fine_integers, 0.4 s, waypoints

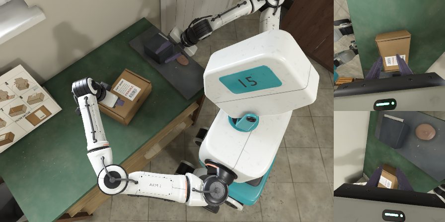R 494 -193 192, 57 18 -81, -82 0 -58, 50. L 555 103 173, 1 -34 -94, 100 1 1, 50. Base. Camera 150 358 1052, 20 -34 -92, -86 -51 1
49361,-19265,19190,-18596,17568,-4124,5000,55525,10339,17288,20217,20343,-3510,5000,0,0,0

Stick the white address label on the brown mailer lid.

49356,-19256,19194,-18600,17577,-4135,5000,54669,18495,20679,20271,20349,-3542,5000,-3,-1,-2
